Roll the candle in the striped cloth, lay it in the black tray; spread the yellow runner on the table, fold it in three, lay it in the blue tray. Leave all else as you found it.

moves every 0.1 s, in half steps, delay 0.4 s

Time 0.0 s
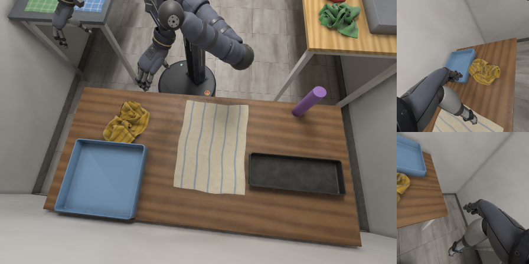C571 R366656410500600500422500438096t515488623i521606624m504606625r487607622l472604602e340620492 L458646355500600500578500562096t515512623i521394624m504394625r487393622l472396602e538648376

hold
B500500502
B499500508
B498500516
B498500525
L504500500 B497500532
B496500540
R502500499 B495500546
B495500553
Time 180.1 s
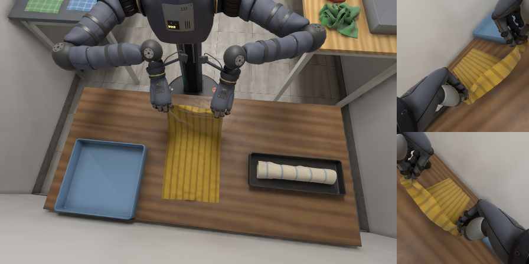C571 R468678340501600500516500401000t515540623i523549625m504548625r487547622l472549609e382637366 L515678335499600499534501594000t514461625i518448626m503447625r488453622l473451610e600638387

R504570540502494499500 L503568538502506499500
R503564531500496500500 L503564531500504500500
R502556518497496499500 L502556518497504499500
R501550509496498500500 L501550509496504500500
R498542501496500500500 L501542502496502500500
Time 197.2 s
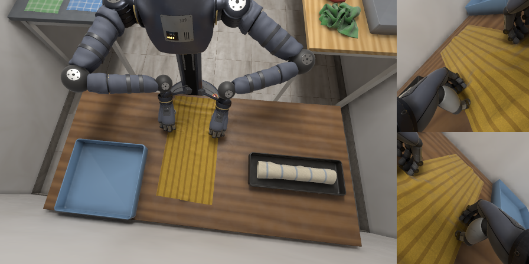C571 R465717335500600500501500400024t514526624i521565625m504565625r487565622l472567609e389641348 L515717328499600499527501596027t514475624i521433626m504434625r488434622l473431610e599657376

R498512508t501505500i500494500m500496500r500495500l500494500 L505512508t500497500i500506499m500505500r500505500l500506500
R500512507t501505500i500494500m500496500r500495500l500494500 L505512508t500496500i500506500m500504500r500505500l500506499
R500512507t500505500i500494499m500496500r500495500l500494500 L504512510m500504500r500505500l500506499e500496500
R498512508t500505500i500493499m500496500r500495500l500494500 L504512510t500497500i500504500m500504500r500505500l500506500
R498512508t501505500i500499499m500495500r500495500 L505512508t500497500i500505500m500505500r500505500
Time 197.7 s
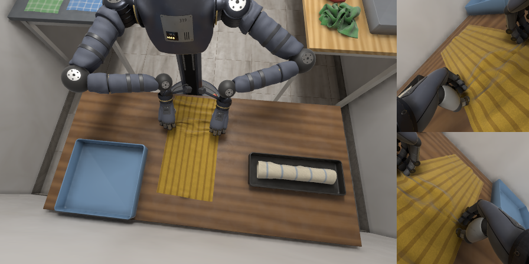C571 R465717336500600500501500400011t514532624i521558626m504559625r487557622l472558610e389642348 L515717329499600499527501596013t515468624i521441625m504441625r487442622l472440610e600657377

Rt501505500m500495500r500495500 Lt500496500i500505499m500505500r500505500l500504500
Rt500506500m500495500 Lt500495500i500501499m500505500
R500506500t501504499i500496499m500498499 L503506501t500494500m500503500l500502500
R500500496t501513496i500491498m500496498 L501500497t500492497i500506498m500502499
R501488490500500500500t502521491i499487495m501493496 L496486490500500500500t501484494i499511497m501504498
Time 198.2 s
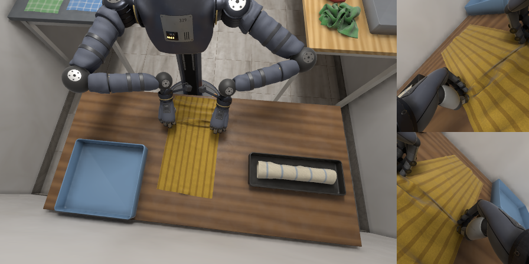C571 R465717338500600500501500400001t515538625i521555626m504554626r487550622l472549610e389642348 L516717331499600499527501596003t515465624i521447626m504446625r487450622l472449609e600656377

R500474486497500499500t502524490i499486495 L494474487497500499500t502478491i499515495m501506497
R502474489m501493497 L495472489496500500500
R500482493497500499500 L497480492
R501490497
L500498500
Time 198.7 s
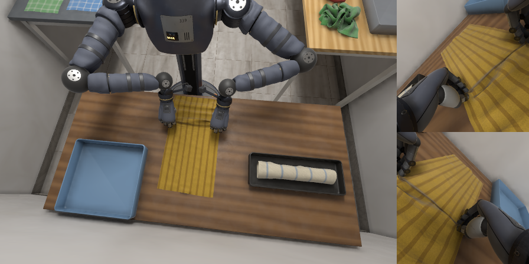C571 R465715336500600500501500400000t515540625i521553626m504552626r487547622l472549610e389640348 L515715330500600500527500596000t515462624i521449626m504450625r487453622l472451609e600655376

Rm500492496
L500500500
R499498498 L499498498
R499490487498500501500 L499488487498498501500
R496476472496500500500 L497476473496498500500
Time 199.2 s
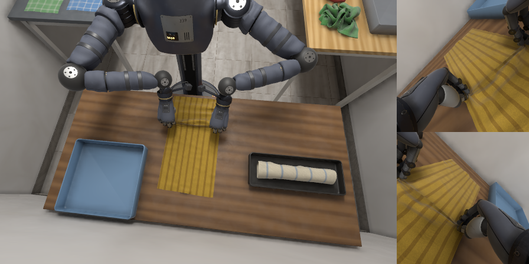C571 R465711335500600498501498400000t515540625i522552626m505552626r487547622l472549610e389638348 L515711328500600498527502596000t515460624i524452625m505450625r487453622l472451609e600654376

R494456449493500500500 L495458451492500503500
R493440433490498499500 L493440433490500504500
R492432424488498500500 L493432426489500502500e487470473
R491432423488500500500 L492432424489500502500
R491436423486500500500 L491436423486498504500
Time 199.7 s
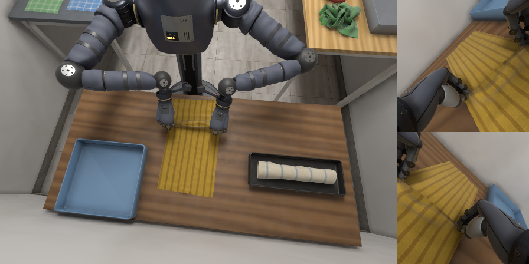C571 R465706329500600495501495400000t515540625i522552626m504552626r487547622l472549610e387634348 L514706322499600495527505596000t515460624i524452625m505450625r487453622l472451609e599653374

R490442421486500500500 L493442422484498505500
R491454418485500498500 L492454420483500504500
R491468418483500499500 L492468420483500504500
R490498421481500500500 L490498421483500504500
R489526424483500499500 L490526421484500505500e474516478
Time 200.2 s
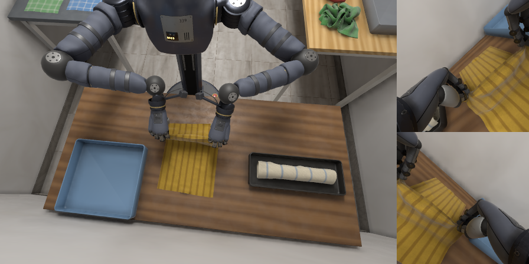C571 R462689307500599484502484401000t515540625i522552626m504552626r487547622l472549610e384624351 L512689301495599484525516595000t515460624i523452625m505450625r487453622l472451609e594647367

R490548425486500500500 L492546424486500504500e470526479
R490556425488500500500 L492554427488500503500e469534482
R491560430492500498500 L492562432492500503500e463536479
R491562434494500499500 L491564434496500500500e460532478
R492562439 L494562438e456526476
